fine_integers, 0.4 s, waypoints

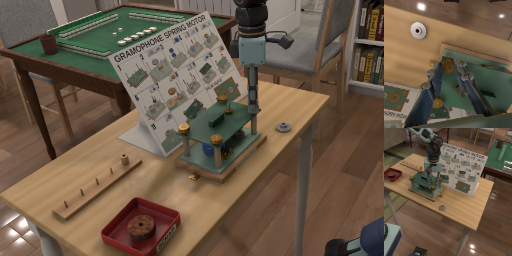R 414 -165 122, 0 0 -100, -25 97 0, 25. Camera 189 698 611, 36 -77 -53, -92 -37 -10
41388,-16457,12243,3952,-31124,-25,2509

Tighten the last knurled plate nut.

41305,-16682,12452,-947,-31329,178,3729
